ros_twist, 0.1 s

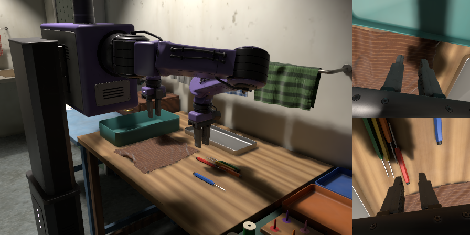R 378 -182 92, 0 0 -100, -100 0 0, 28. L 370 116 131, -1 0 -100, 100 -2 -1, 28. Base. Camera -330 -939 536, 58 75 -32, 79 -62 -1

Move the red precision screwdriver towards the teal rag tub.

right_twist: {linear: {x: 0.006, y: -0.003, z: -0.003}, angular: {x: 0.00, y: 0.00, z: 0.00}}
right_gripper: {position: 0.028}
left_twist: {linear: {x: 0.000, y: 0.000, z: 0.000}, angular: {x: 0.00, y: 0.00, z: 0.00}}
left_gripper: {position: 0.028}
cmd_vel: {linear: {x: 0.000, y: 0.000}, angular: {z: 0.00}}
